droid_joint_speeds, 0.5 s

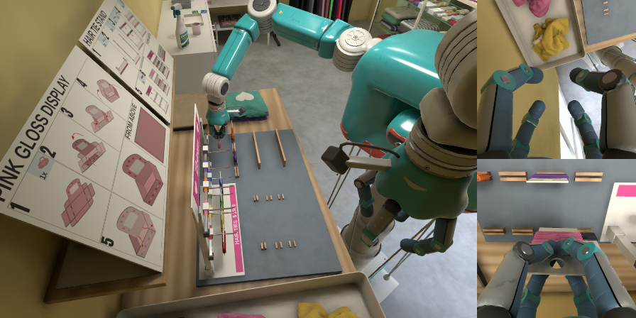R joints 68 92 -95 102 93 -58 8, 386 -511 181, 2 -3 -100, 96 27 1, 2, tips 0 -7 123, 7 0 123, 0 8 122, -7 0 123. L joints 114 41 -75 62 -67 109 -40, 503 142 552, 0 0 -100, 0 -100 0, 42, tips 0 28 123, 28 0 123, 0 -28 123, -28 0 123. Torso joints 567. Base. Camera 750 185 861, -37 -58 -72, -82 57 -3

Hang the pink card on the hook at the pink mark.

[0.26, -0.12, 0.18, 0.52, -0.20, -0.36, 0.76, 1.00, 0.000, 0.000, 0.000, -0.002, -0.002, -0.002, 0.000, 0.000, 0.000, 0.000, -0.002, 0.000, 0.00, 0.00, 0.00, 0.00, 0.00, 0.00, 0.00, 0.67, 0.000, 0.000, 0.000, 0.000, 0.000, 0.000, 0.000, 0.000, 0.000, 0.000, 0.000, 0.000, 0.000, 0.000, 0.000, 0.000]
